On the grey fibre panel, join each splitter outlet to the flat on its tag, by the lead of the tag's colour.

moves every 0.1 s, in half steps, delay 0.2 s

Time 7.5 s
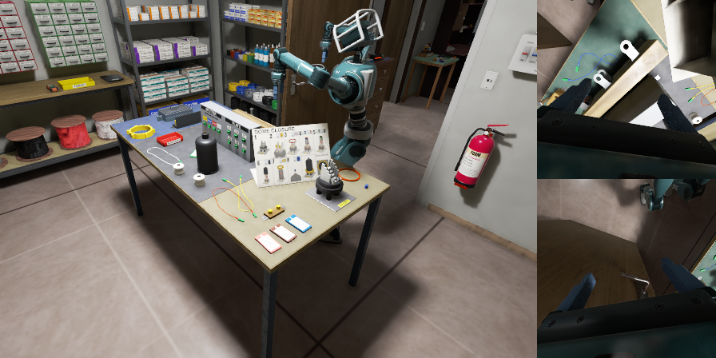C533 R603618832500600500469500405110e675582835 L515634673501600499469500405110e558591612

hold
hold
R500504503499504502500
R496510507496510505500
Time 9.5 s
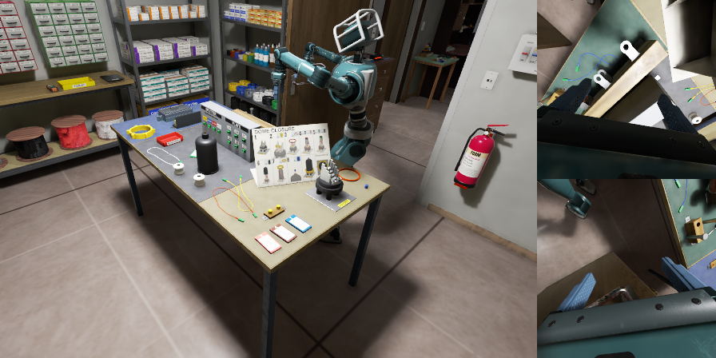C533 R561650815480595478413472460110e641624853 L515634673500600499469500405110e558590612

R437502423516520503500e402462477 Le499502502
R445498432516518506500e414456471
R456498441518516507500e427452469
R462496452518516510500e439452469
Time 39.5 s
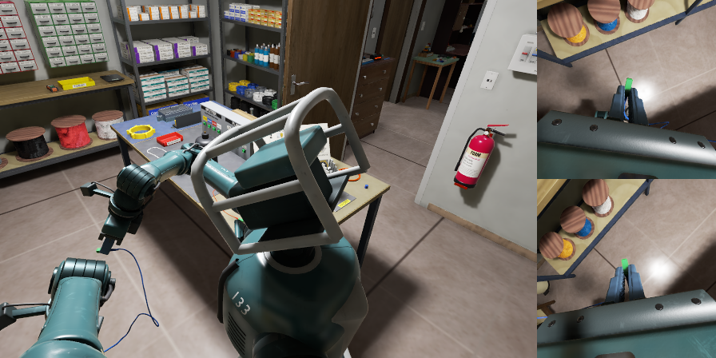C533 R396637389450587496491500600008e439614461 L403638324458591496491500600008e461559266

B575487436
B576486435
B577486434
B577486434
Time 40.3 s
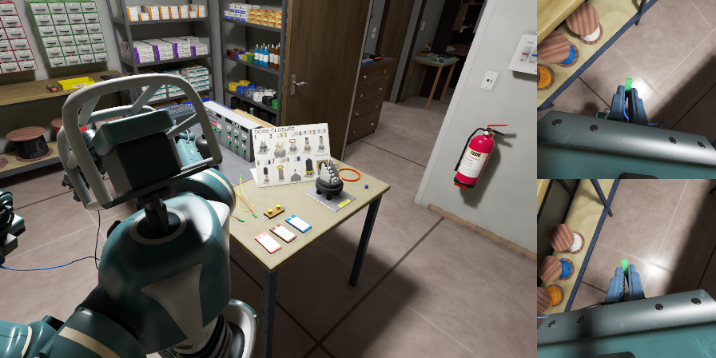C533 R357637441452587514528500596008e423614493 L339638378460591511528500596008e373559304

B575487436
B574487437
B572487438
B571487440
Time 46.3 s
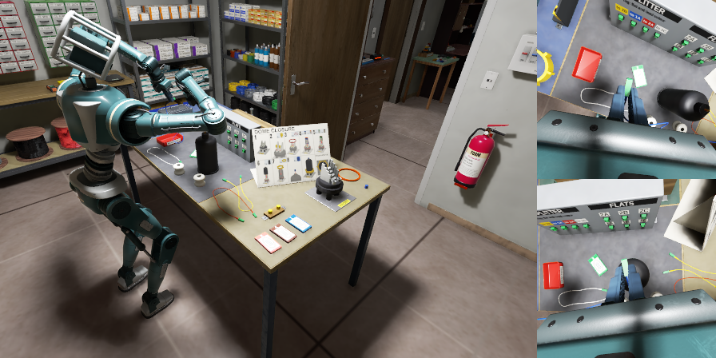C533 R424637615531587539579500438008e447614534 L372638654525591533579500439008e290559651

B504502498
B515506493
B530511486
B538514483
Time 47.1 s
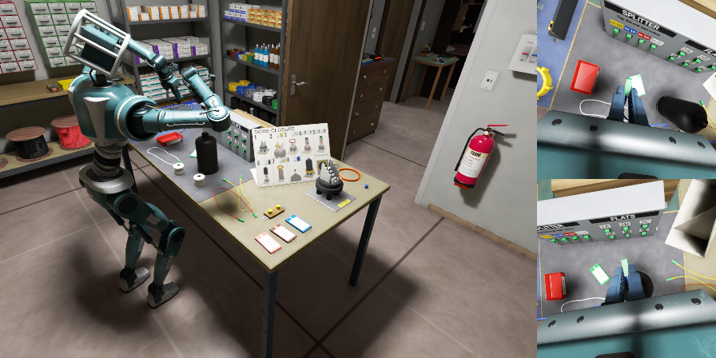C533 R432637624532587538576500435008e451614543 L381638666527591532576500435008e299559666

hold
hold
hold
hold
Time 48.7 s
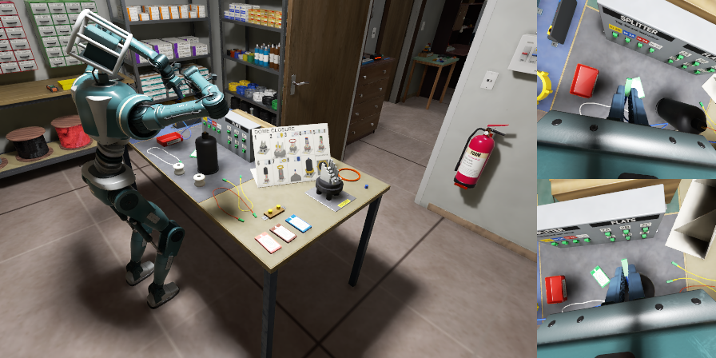C533 R432637625533587538575500434008e448599538 L382638667527591532576500435008e300559668

Re479452490
Re482464493
hold
hold
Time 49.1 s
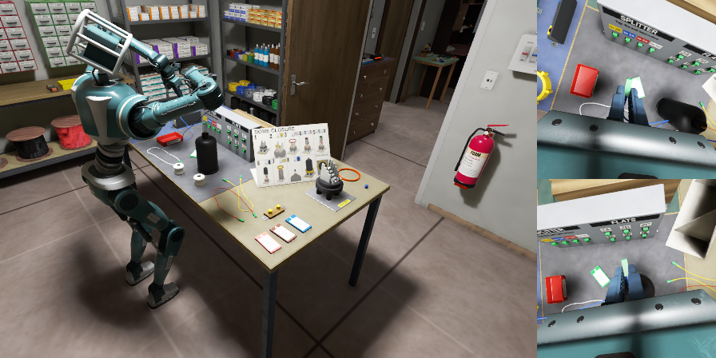C533 R432637625533587538575500434008e444589535 L382638667527591532576500435008e300559668

hold
hold
hold
hold
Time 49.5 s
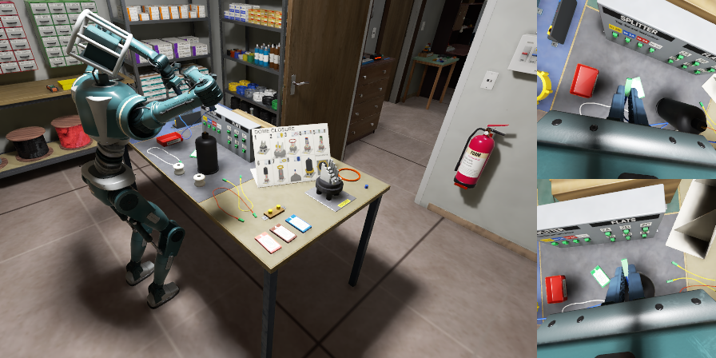C533 R432637625533587538575500434008e443587535 L382638667527591532576500435008e300559668

R500512506 L503510505
R501526514500502500500 L507522511497502503500
R504546527500504500500 L512542520496504505500
R504564538500504500500 L517558530495504506500
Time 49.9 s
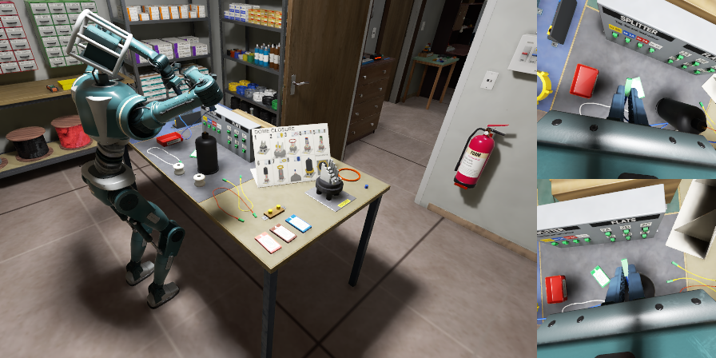C533 R432638625533587538575500434008e443587535 L382638668527591532576500435008e300559669

R506584552500506500500e510512569 L523576541494506508500
R506596563502508501500e507518585 L531586547491506508500e544564548
R508602570502508501500e505528593 L533594554489508509500e541582556
R508604570500508500500e502540593 L531594556489508509500e538588551
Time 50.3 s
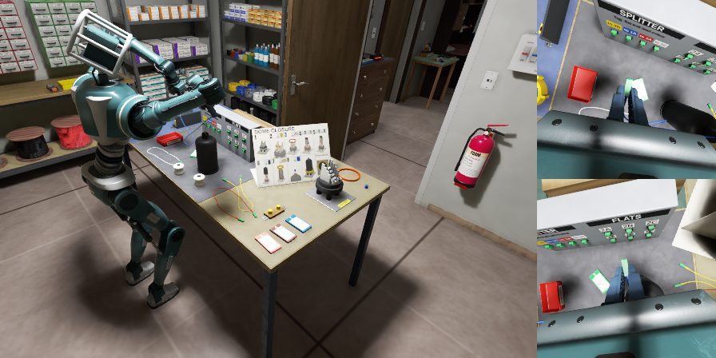C533 R433650633534587536573500432008e445589546 L386649673524593528574501432008e307565674

R508606565500506500500e499548591 L531594553491508508500e534594547
R508610559502506501500e495556583 L529596549491508508500e534594537
R507610551502508501500e492562574 L526596543491506508500
R506608542500508500500e490564565 L524592536492506506500
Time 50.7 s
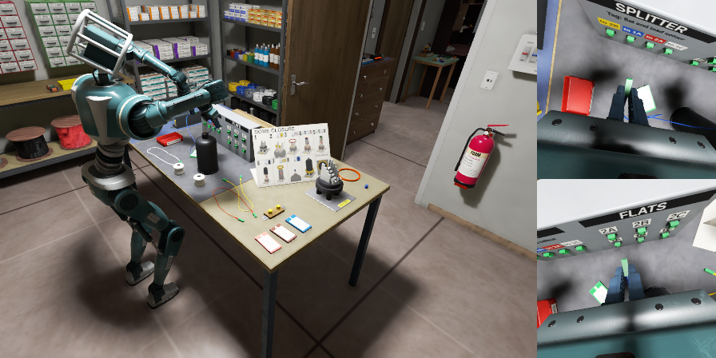C533 R435672647536587534570500428008e445596565 L392669684518596519570501428008e315583685

R505592531e490558549 L521578528495504503500
R506574521501504498500e490546536 L514562520496504502500
R505548512 L510540513499502502500
R503526508 L506522508
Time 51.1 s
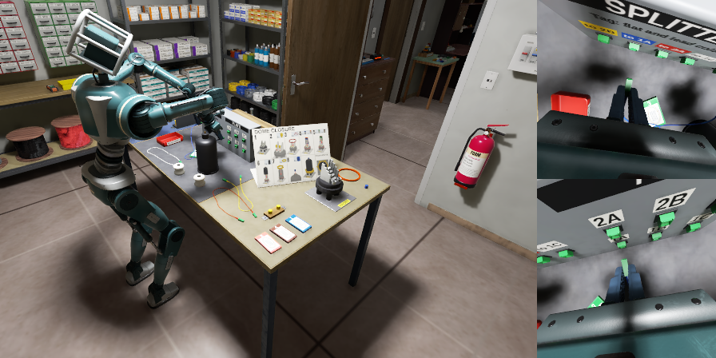C533 R436694656537587533567500425008e443609579 L397688692514598512567500425008e322600688

R502510504 L503510503
R502504501 L500502500
hold
hold
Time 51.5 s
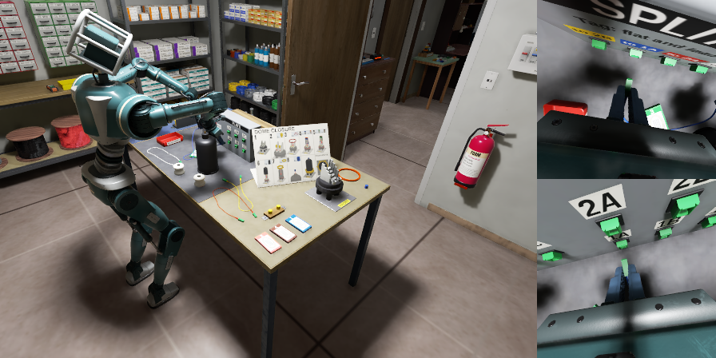C533 R437701658538587533566500425008e442613582 L398694694513598512566500425008e325605688

hold
L503500503
L508502506499500502500
L514504512
L520504517
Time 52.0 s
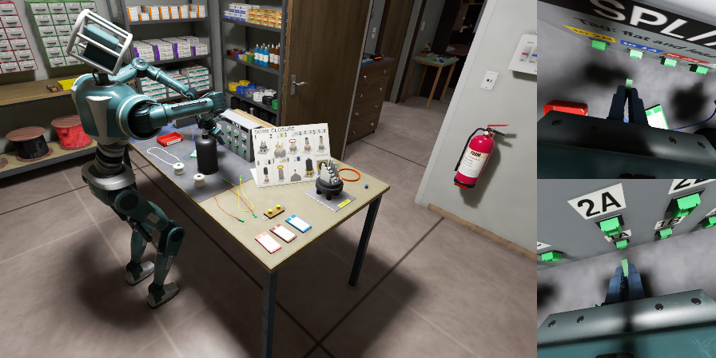C533 R437701658538587533566500425008e442613582 L399694695513598512566500425008e325605688

L521504518
L520504517
L517502514
L515500513
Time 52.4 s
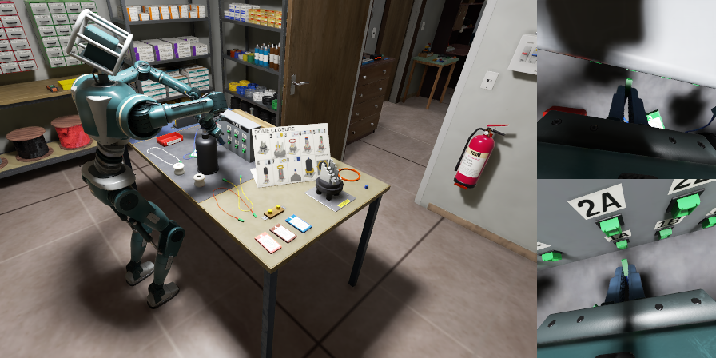C533 R437701658538587533566500425008e442613582 L403695698513599511566500425008e328608687

L514500512
L515498513
L517498514
L520500517
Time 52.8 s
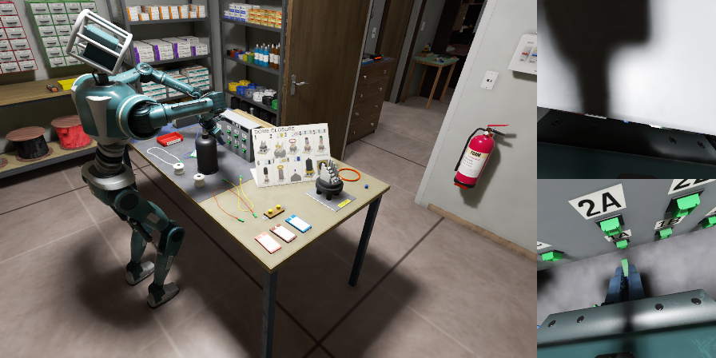C533 R437701658538587533566500425008e442613582 L405696700512599511566500425008e330611686

L520500520
L520500520
hold
hold
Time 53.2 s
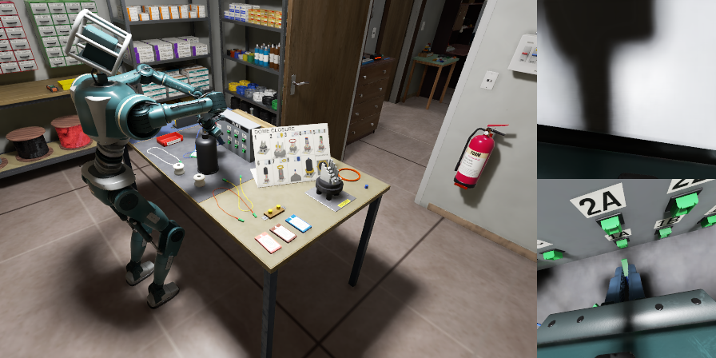C533 R436700657538586533566500425008e442613582 L405695700510599509566500425008e332612684

hold
hold
L521500518
L523500519
L523500519
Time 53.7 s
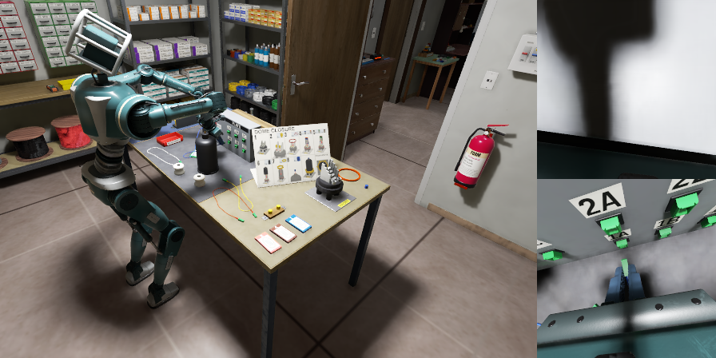C533 R437700657538586533566500425008e442613582 L406695701510599509566501425008e332613684

L523500519
hold
hold
L515500513
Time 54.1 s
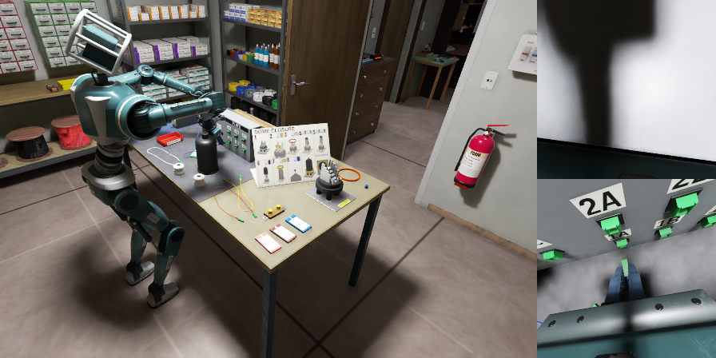C533 R437700657538586533566500425008e442613582 L406695701509599509566501425008e333613684

L509500508
L502500501
L497500497
L497500495
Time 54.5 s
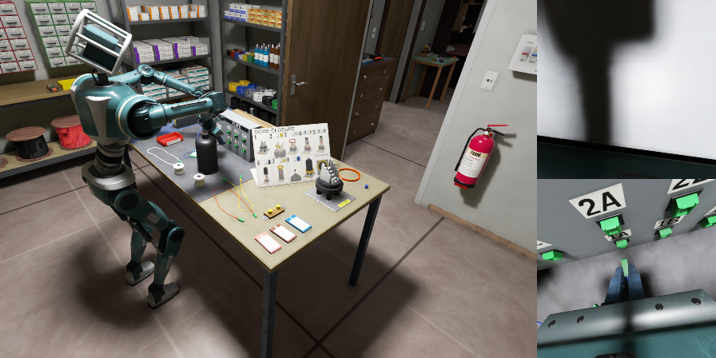C533 R437701658538586533566500425008e442613582 L406695701510599510566501425008e332612685

hold
hold
L500498500500500500500
hold
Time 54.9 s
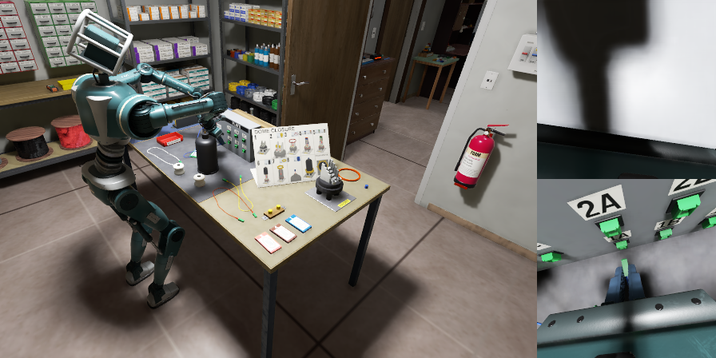C533 R437701658538587533566500425008e443613582 L406696701513598512566500425008e330611686

hold
L498498499
L500500500
hold
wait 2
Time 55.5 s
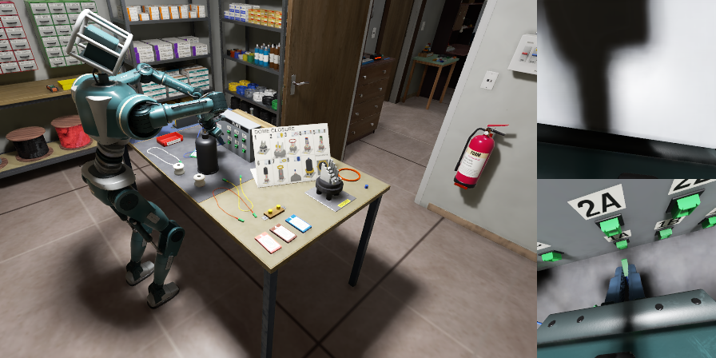C533 R437701658538587533566500425008e442613582 L406696701513598512566500425008e330611685

L500500500500500500512
R502500501
R507500504502498501500
R512502508502496501500
R517502511
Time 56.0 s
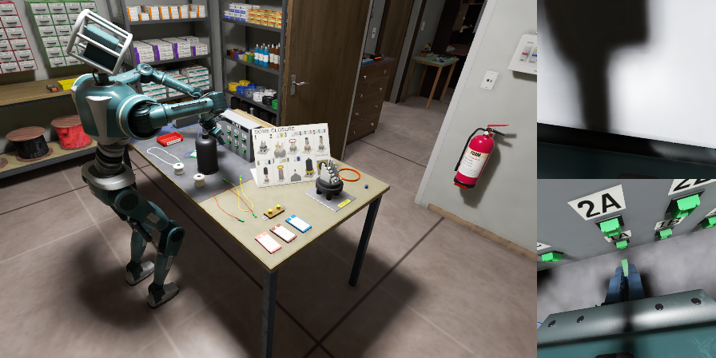C533 R437701658538587533566500425008e442613582 L406696701513598512566500425020e331611685

R515502513500498500500
R514500512
R514500512
R514500512
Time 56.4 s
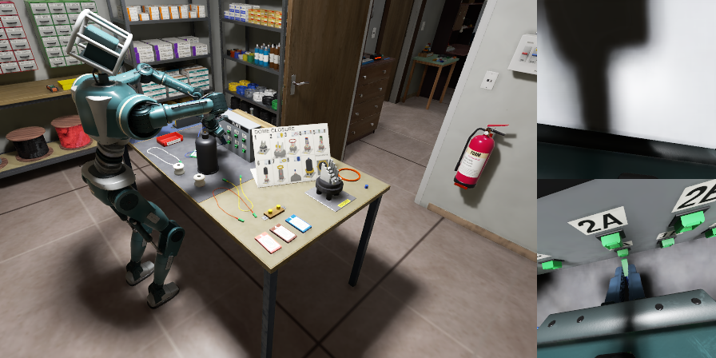C533 R440701660537587534567501426008e443614581 L406696701513598512566500425020e331611685

R514500514
R517496517
R520496520
R522496521
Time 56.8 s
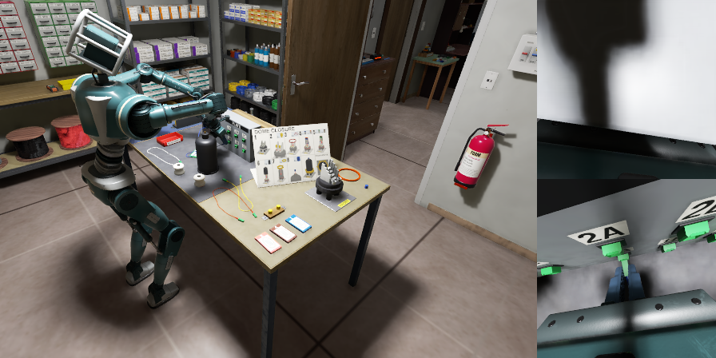C533 R442702661536588533567500426008e442615582 L406695701513598512566500425020e331611685

R523496522
R525496524
R518496518
hold
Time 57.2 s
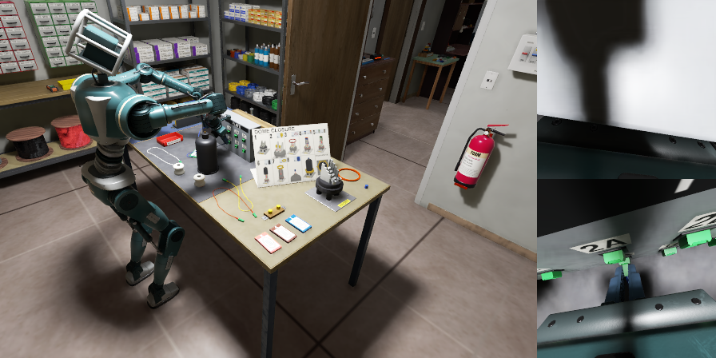C533 R443702662535588532567500426008e442615583 L406695701513598512566500425020e331611685

hold
hold
hold
L502506504
L503506505499500502500
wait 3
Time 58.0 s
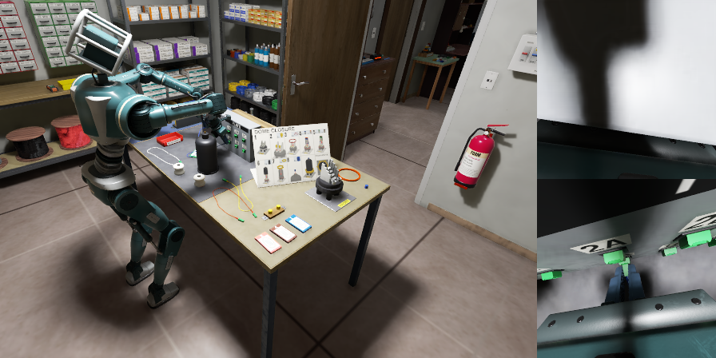C533 R443702662535588532567500426008e442615583 L406696701513598512566500425020e331612685

R512498513
R508498506
R500500500
R495500496
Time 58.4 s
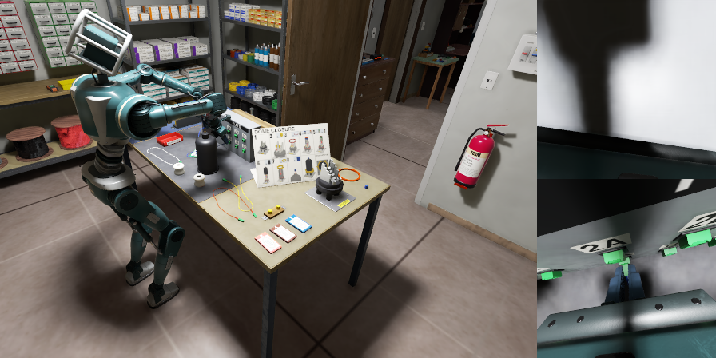C533 R443702662536588532567500426008e442615583 L406696701513599511566500425020e331612685

R494500495
Re499492502
hold
hold
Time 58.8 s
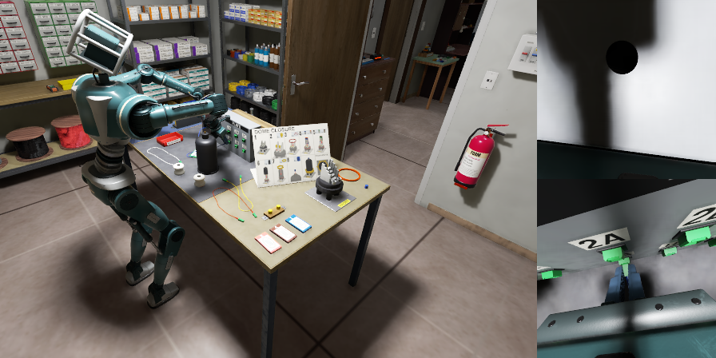C533 R443702662537586534567501426008e443615582 L406696702512599511566500425020e331612685

R498500499500500500500
hold
hold
hold
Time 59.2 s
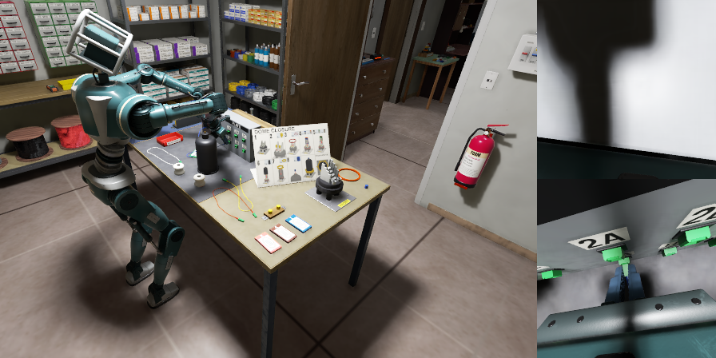C533 R443702662537586535567501426008e442615582 L406696701513599511566500425020e331612685

R500500500
hold
hold
hold
R500500500500500500512
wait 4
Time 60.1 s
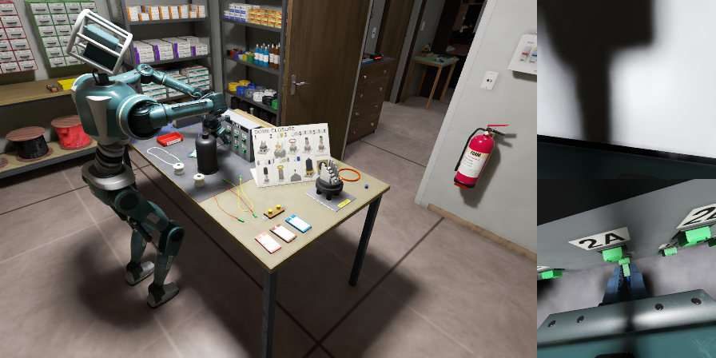C533 R443702662537586535567501426017e442615583 L406696701513599511566500425020e331612685

hold
R494492495 L494492495
R489482488499500502500 L488482490
R487464481 L476466488501506498500
R488448477499502504500 L464452487503514500500
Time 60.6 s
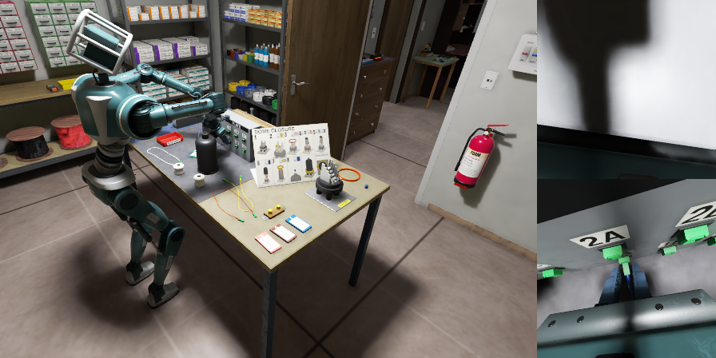C533 R442701661537586534567501426020e442614582 L406695701513599511566500425020e331611685

R488424468500506506500 L444436486506526502500
R489406457499508507500e511440447 L425426486510536503500
R491394443501510508500e512436431 L408418487513548503500
R492392433499510510500e510440417 L397416491515558505500
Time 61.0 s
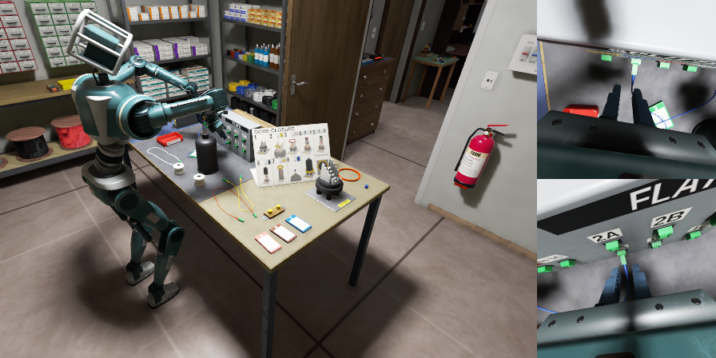C533 R439688656535587533565503424020e444608576 L397684698514598513555503417020e322602689

R495396420500512513500e509450403 L392414492516562506500
R498402409498512514500 L389414492518564507500
R499408399498514514500 L389414492519564508500
R496414394498514512500 L389416495519564511500
